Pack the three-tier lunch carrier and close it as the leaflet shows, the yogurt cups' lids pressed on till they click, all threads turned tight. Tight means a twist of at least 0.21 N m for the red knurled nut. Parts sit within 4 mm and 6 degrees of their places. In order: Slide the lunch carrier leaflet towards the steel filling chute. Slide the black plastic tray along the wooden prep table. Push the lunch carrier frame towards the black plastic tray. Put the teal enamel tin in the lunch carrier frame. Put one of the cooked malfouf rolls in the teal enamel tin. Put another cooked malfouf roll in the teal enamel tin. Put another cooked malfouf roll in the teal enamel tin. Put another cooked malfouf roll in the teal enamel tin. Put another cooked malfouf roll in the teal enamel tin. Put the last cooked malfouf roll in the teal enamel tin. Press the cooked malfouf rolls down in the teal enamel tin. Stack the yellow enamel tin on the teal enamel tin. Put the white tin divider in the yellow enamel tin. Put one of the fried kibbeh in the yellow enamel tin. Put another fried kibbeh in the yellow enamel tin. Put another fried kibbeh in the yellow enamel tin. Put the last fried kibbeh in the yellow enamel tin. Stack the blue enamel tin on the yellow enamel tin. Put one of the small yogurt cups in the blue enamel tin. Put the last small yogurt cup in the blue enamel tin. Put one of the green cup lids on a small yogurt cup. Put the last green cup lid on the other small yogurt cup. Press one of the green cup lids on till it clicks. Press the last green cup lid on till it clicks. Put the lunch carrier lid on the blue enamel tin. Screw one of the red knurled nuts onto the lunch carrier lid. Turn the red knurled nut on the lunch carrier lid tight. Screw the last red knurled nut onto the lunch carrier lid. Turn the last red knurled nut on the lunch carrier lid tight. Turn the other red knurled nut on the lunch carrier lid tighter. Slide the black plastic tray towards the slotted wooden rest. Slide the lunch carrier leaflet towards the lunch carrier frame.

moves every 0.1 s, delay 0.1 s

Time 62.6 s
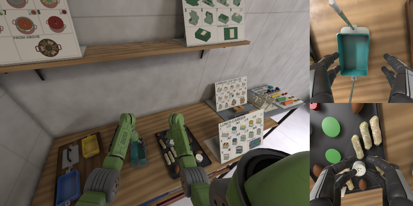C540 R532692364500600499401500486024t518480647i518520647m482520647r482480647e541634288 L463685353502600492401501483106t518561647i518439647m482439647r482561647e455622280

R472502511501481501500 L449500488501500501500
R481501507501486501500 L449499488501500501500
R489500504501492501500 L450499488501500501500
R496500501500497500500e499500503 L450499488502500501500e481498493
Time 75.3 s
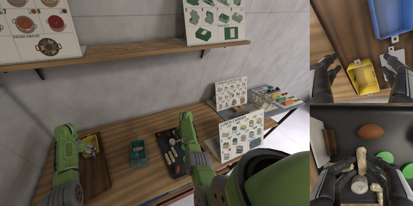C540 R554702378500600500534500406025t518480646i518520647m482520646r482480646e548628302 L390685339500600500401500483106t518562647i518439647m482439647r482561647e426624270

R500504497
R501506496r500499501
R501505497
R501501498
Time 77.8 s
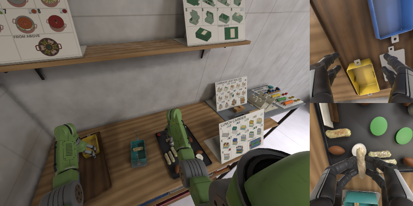C540 R529688369500600501529500404015t518484646i518515646m482516646r482485646e540628292 L390685339500600500401500483106t518562647i518439647m482439647r482561647e427624270

R452497482500503501500
R452497482500503500500
R452496481500503500500
R452496481500503501500
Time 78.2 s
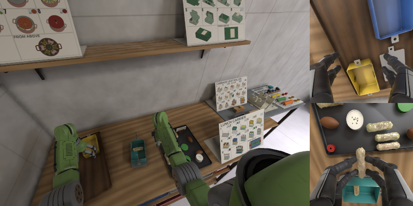C540 R505686361501600501524500403015t518484646i518515646m482516646r482485646e532630288 L390685339500600500401500483106t518562647i518439647m482439647r482561647e427624270

R453497481499503501500
R453497482499503501500
R456496483500503501500
R463497485500503501500
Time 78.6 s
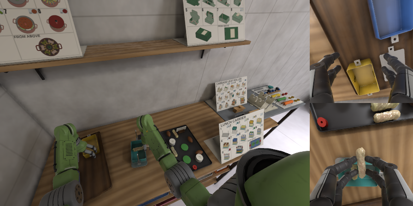C540 R487685354500600500520500402015t518484646i518515646m482516646r482485646e526629288 L390685339500600500401500483106t518562647i518439647m482439647r482561647e427624270

R474498489
R485498493500501501500
R494498496
hold
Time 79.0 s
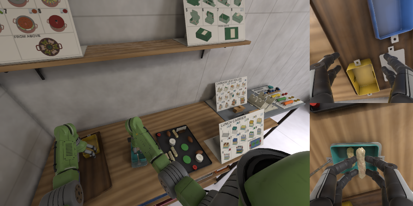C540 R475685350500600500517500402015t518484646i518515646m482516646r482485646e521629288 L390685339500600500401500483106t518562647i518439647m482439647r482561647e427624270

hold
hold
Rt500503498i500496499r500505498
hold
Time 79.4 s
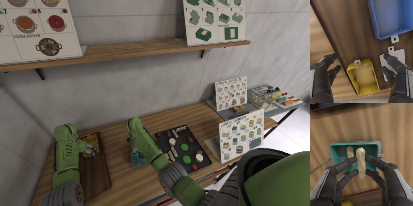C540 R474685349500600500517500401015t518484646i518515646m482516646r482485646e521629288 L390685339500600500401500483106t518562647i518439647m482439647r482561647e427624270

hold
hold
hold
hold
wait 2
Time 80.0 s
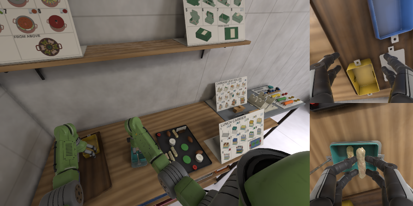C540 R474685349500600500517500401015t518484645i518516646m482516646r482485646e521629288 L390685339500600500401500483106t518562647i518439647m482439647r482561647e427624270

R501500500
hold
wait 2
R500505499
R499512499
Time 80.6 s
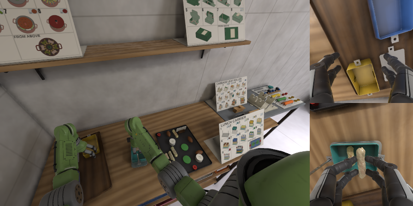C540 R474685350500600500517500401015t518484645i518516646m482516646r482485646e521629288 L390685339500600500401500483106t518562647i518439647m482439647r482561647e427624270

R498523499
R497531499e497503502 Le499500502
R498530499
R500524500501500500500
